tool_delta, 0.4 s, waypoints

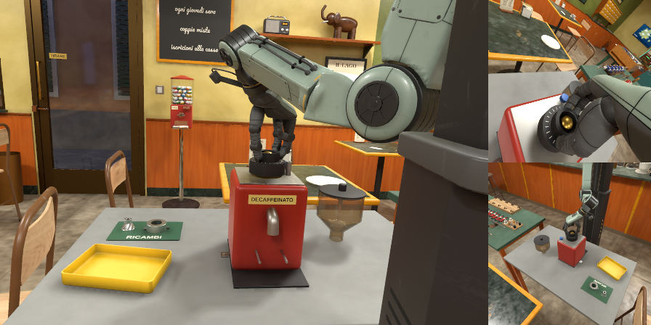R 68 140 793, 0 100 0, 75 0 66, 50, tips 18 20 148, 31 90 150, 8 89 150, -13 49 72. Camera 418, 1 21 98, 100 -5 0

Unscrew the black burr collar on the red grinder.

R502500499500500476485t504524495i498487498m500488497r500501497
